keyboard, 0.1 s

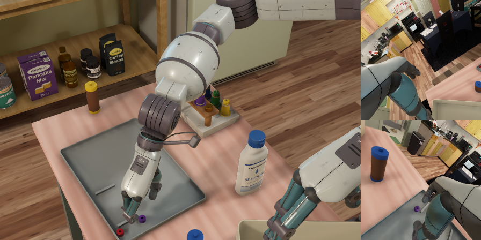R -78 966 715, 1 100 3, -53 3 -85, 35, tips 23 20 144, 23 97 144, 9 54 93. L 203 556 395, 0 100 0, 88 0 47, 119, tips 22 14 152, 30 -130 154, 6 -130 154. Base. Camera 1886, 1 68 73, 100 -2 0

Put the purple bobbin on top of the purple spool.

R> a2 r1 s5 k1 x10 thumb 0 2 0 index 1 -4 0
